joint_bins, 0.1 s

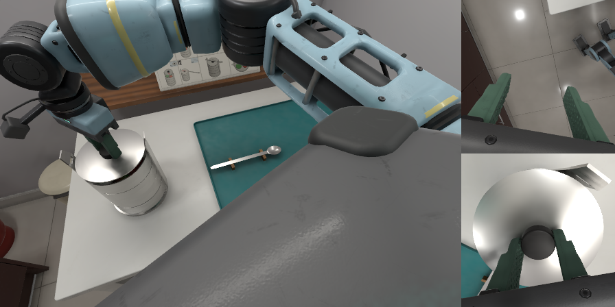R joints 123 9 -101 75 102 -83 -50, 542 -6 212, -1 1 -100, 91 42 0, 36. L joints 122 73 -75 126 -74 107 8, 368 339 318, -1 0 -100, -74 -67 0, 62. Torso joints 430. Base. Head -39 54. Camera 158 -46 570, 46 -37 -81, -63 -78 0

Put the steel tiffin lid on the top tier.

127 128 128 128 127 129 128 54 128 128 128 128 128 128 128 145 128 128 128 128 128 128
